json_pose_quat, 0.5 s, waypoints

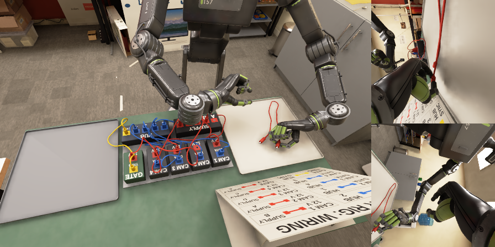R 454 97 223, -5 94 -33, -95 6 29, 13, tips 15 27 124, 15 67 125, 6 43 74, -10 41 66, -22 39 59. L 523 268 31, 68 -39 -62, 51 86 0, 2, tips 17 -35 106, 18 -58 108, 7 -45 63, -10 -43 56, -22 -42 51. Base. Camera 856 -102 625, -57 1 -82, -6 100 5
{"right": {"position": [0.454, 0.097, 0.223], "rotation": [0.328, -0.495, 0.649, 0.476], "gripper": 0.013, "thumb": [0.015, 0.027, 0.124], "index": [0.015, 0.067, 0.125], "middle": [0.006, 0.043, 0.074], "ring": [-0.010, 0.041, 0.066], "little": [-0.022, 0.039, 0.059]}, "left": {"position": [0.523, 0.268, 0.031], "rotation": [0.422, 0.236, 0.868, -0.113], "gripper": 0.002, "thumb": [0.017, -0.035, 0.106], "index": [0.018, -0.058, 0.108], "middle": [0.007, -0.045, 0.063], "ring": [-0.010, -0.043, 0.056], "little": [-0.022, -0.042, 0.051]}, "base": [0.000, 0.000, 0.000]}

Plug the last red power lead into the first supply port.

{"right": {"middle": [0.006, 0.043, 0.075], "little": [-0.021, 0.039, 0.059]}, "left": {"position": [0.522, 0.266, 0.037], "rotation": [0.409, 0.223, 0.879, -0.103], "gripper": 0.000, "thumb": [0.018, -0.043, 0.102], "index": [0.020, -0.049, 0.103], "ring": [-0.010, -0.042, 0.056], "little": [-0.021, -0.041, 0.052]}}
